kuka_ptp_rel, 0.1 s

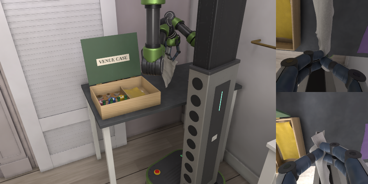R joints -8 -8 128 38 -101 124, 397 -112 277, 0 0 -100, -21 -98 0, 0, tips 0 -6 142, 12 4 145, -12 7 144. L joints -52 -10 130 30 -91 138, 240 -76 276, 0 -1 -100, -22 -98 1, 0, tips 0 5 142, 12 -5 144, -12 -7 145. Torso joints 795. Base. Camera -668 861 715, 72 -51 -46, -60 -80 -4

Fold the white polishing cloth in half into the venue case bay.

R: PTP_REL {A1 0.03, A2 0.04, A3 0.01, A4 0.02, A5 -0.05, A6 0.01}
L: PTP_REL {A1 -0.02, A2 -0.02, A3 0.09, A4 -0.01, A5 -0.05, A6 0.04}
SET_torso({t1 9.1})
